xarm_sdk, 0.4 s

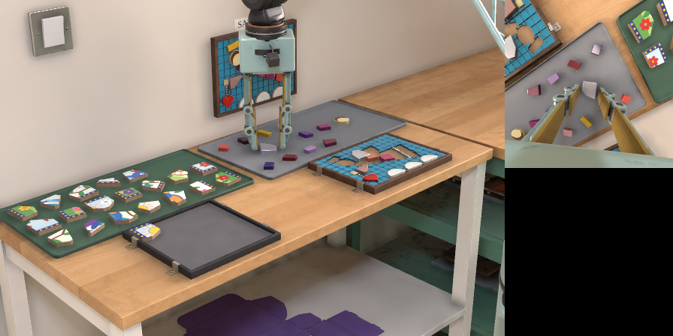R 751 75 34, 0 0 -100, 62 79 0, 50. Camera -598 1236 723, 71 -58 -39, -64 -76 -2
arm.set_servo_cartesian([751.0, 74.9, 33.8, -179.9, -0.1, 141.9])
arm.set_gripper_position(240)

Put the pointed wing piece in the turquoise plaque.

arm.set_servo_cartesian([751.0, 74.9, 33.3, -180.0, 0.0, 141.9])
arm.set_gripper_position(158)
